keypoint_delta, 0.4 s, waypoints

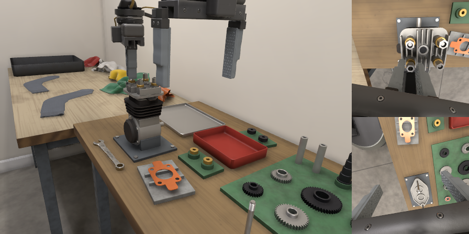R 36 73 356, 0 100 0, 84 0 55, 110. L -111 135 638, -1 100 0, 32 1 -95, 21. Base. Camera 339, 1 37 93, 100 -3 0

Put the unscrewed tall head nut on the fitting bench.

L500500500464500505536501495 B500500500
